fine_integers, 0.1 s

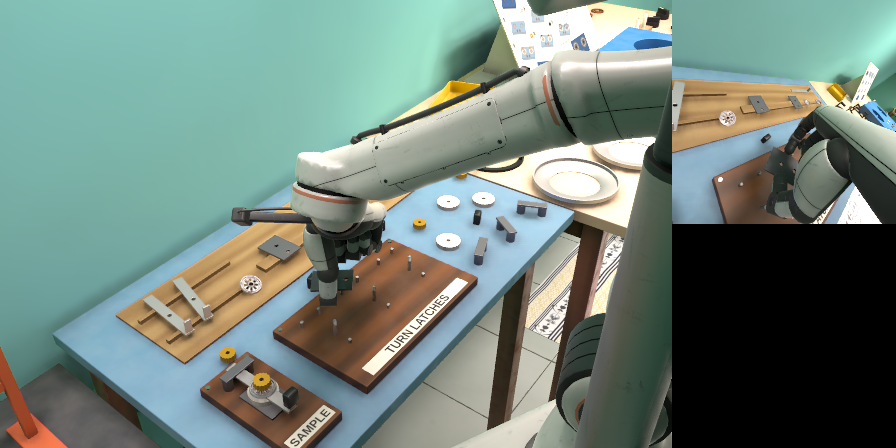R 448 171 69, 1 0 -100, 86 -51 1, 22, tips 24 37 155, 24 97 156, 9 63 89, -14 60 80, -31 59 73. Base. Camera -288 490 736, 75 -34 -57, -44 -90 -4
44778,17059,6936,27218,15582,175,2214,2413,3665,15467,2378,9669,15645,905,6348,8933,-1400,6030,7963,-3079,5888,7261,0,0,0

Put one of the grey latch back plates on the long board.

43292,17674,6854,28492,13298,-44,696,2471,4416,15234,2479,9006,15371,908,6351,8924,-1420,6068,7916,-3003,5879,7316,-3,-4,0
